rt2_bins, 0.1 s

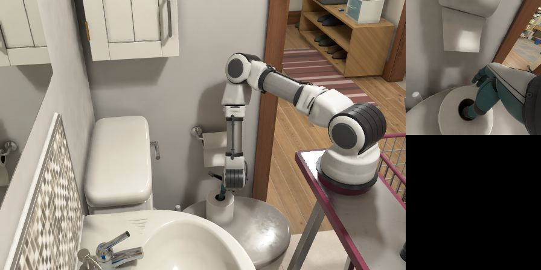R 567 -438 543, 27 -18 -95, -55 -83 0, 67, tips 15 6 124, 21 89 126, 4 87 125, -13 88 122. Camera 825 758 1634, -12 -82 -55, -99 14 0

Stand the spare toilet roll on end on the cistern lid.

0 128 128 124 128 127 128 88 128 131 128 128 128 128 128 128 128 128 128 128
